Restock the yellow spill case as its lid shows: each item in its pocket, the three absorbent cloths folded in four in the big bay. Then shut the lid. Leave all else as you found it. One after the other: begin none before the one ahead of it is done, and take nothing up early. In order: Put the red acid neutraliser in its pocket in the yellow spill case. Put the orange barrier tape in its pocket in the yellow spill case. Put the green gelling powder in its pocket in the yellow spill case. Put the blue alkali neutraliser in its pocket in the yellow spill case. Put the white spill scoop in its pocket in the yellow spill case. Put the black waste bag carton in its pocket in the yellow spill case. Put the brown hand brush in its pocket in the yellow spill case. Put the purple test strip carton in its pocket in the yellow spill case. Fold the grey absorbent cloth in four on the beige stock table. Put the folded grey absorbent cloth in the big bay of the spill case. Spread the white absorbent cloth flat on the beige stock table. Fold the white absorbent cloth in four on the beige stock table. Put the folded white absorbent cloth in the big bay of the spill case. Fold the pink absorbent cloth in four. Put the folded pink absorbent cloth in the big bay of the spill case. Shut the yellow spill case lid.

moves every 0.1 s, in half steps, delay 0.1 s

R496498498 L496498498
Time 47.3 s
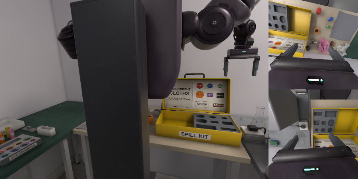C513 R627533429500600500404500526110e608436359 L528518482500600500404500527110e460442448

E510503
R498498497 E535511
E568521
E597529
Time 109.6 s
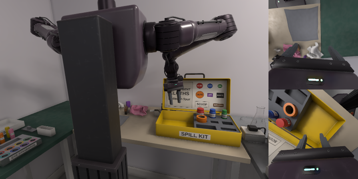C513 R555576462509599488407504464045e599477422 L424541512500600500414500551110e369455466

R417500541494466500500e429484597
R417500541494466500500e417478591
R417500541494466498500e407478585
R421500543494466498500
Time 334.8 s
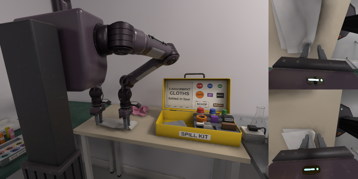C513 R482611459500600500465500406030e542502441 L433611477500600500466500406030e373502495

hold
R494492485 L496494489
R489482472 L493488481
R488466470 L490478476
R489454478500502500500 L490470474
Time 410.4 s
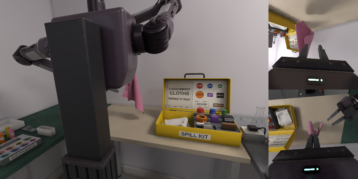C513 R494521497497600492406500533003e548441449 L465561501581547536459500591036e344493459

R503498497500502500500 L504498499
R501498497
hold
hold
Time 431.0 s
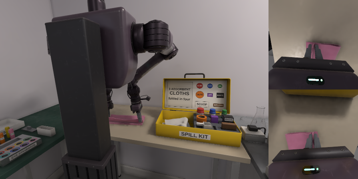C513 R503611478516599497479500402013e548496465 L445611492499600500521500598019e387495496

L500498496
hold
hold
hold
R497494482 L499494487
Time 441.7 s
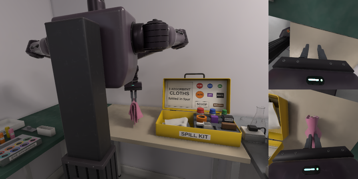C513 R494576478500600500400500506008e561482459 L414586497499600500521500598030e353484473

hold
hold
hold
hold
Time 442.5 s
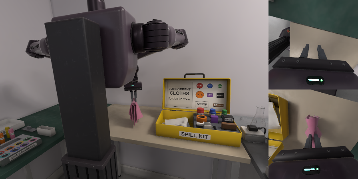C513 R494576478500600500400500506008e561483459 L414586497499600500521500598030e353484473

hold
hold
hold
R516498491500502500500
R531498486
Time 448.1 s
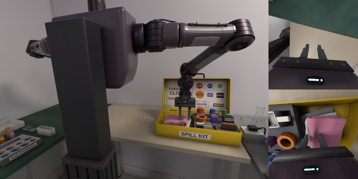C513 R568597450500600501405500532035e595489392 L414586497499600500521500598030e353484473

hold
Re497516499
Re497516499
Re497516499
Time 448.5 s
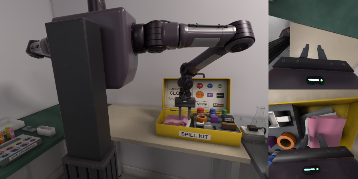C513 R568597450500600501405500532035e595490391 L414585497499600500521500598030e353484473

Re497516499
Re497516499
Re497516499
Re497516499
Re497516499
Re497516499
Re497516499
Re497516499
Re497516499
Re497516499
Re497516499
Re497516499
Re497516499
Re496516495
Re474618446 Le499502503
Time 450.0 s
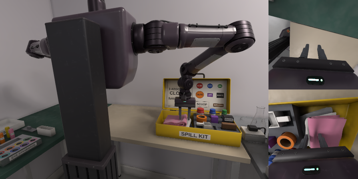C513 R568597450500600501405500532035e595490391 L414586497499600500521500598030e353484473

Re470622445
R503500492500502500500e464622443
Re460622436
R526500474e463602433
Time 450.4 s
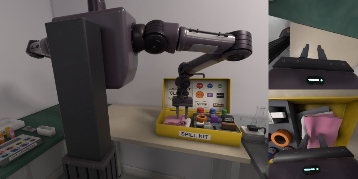C513 R565597453500600501404499527035e594499390 L414586497499600500521500598030e353484473

R541492467497510499500e471566438
R550482463497510497500e485524450
R548474468
R526468485
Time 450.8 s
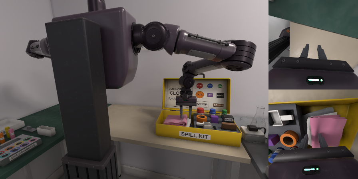C513 R571595449500600500405500531035e590507382 L414586497499600500521500598030e353484473

R514462497500500500500
R507462497
R501460497
R497460497
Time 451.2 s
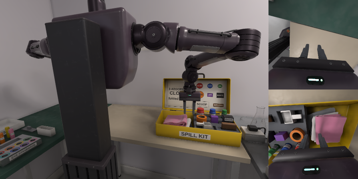C513 R574587448500600500405500531035e592498380 L414586497499600500521500598030e353484473

R497460497500496500500
R496460495500492500500
R494460496500488500500
R497460497500488500500
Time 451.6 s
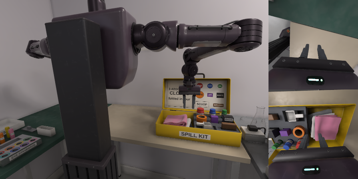C513 R573578448501600500404501527035e593491381 L414585497499600500521500598030e353484473

R496460495500488500500
R496462495500488500500
R496466495500488500500e498464505
R496470495500490500500e498468501
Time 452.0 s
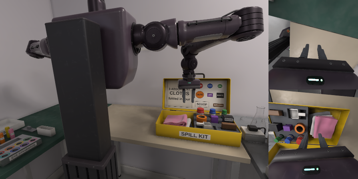C513 R572570448501600500402501518035e593482381 L414586497499600500521500598030e353484473

R496476495501492502500e496482501
R499484496e497492499
R500494496500498500500e500498500
hold
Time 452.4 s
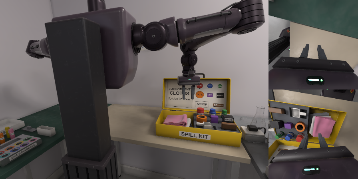C513 R572566448500600500401500513035e593476381 L414586497499600500521500598030e353484473

hold
hold
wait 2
R500498494
hold
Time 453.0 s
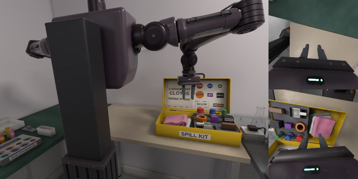C513 R572566448500600500401500513035e593476381 L414586497499600500521500598030e353484473

hold
hold
R504486500503492501506e494472502
R510470504504482500500e488444498
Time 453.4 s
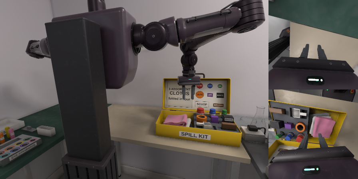C513 R572565448500600500401500512035e593475381 L414586497499600500521500598030e353484473

R512458508506474500500e483436496
R515452511507470502500e479438495
R518448512507468502500e479450491
R516448513507468502500e482466488
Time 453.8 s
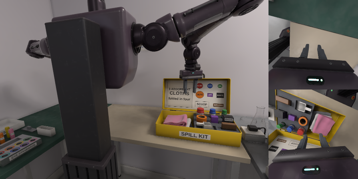C513 R575556451499600504400500491041e589461380 L414586497499600500521500598030e353484473

R517448515508468503500
R518448512508468503500
R518450512507468502500
R517452515507468502500
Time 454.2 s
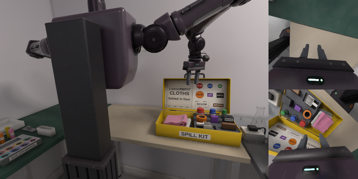C513 R580545454496599510406499467041e585454376 L414586497499600500521500598030e353484473

R519456520507468502500
R524460529508468503500
R528468538507468506500
R531476546507468506500
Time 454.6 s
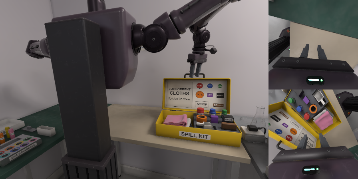C513 R585535460490599513417499444041e583451376 L414586497499600500521500598030e353484473

R534478547507470506500
R534476547507470506500
R532476548509468507500
R532476548509468507500
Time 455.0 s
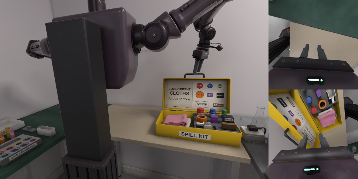C513 R592530471482597514433499426041e583447387 L414586497499600500521500598030e353484473

R532478548507470506500
R528482549507470506500
R523492551507472508500
R517506554506476509500
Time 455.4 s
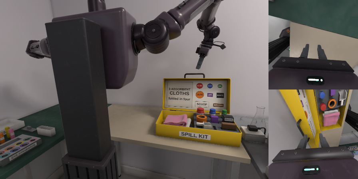C513 R599526483473595514453500412041e581442402 L414586497499600500521500598030e353484473

R507522551506482509500
R498534544505486507500
R489542526
R483544511503500501500
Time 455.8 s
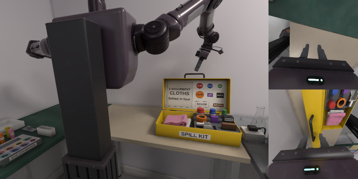C513 R600532494465593512466500406041e580446417 L414586497499600500521500598030e353484473

R484536502
R489526500
R493514498500500500500
hold
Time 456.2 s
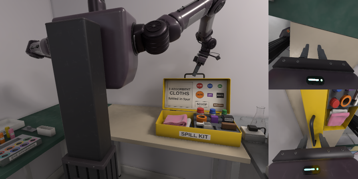C513 R597540495465593513465500406041e582450418 L414585497499600500521500598030e352484472

R497498499
hold
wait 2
R499498498500500500494
hold
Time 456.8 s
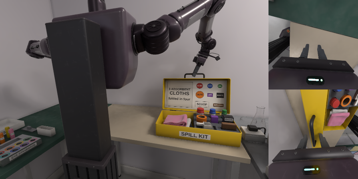C513 R597540495465593513466500406041e582450418 L414586497499600500521500598030e353484473

hold
hold
R499498496500500500494
hold
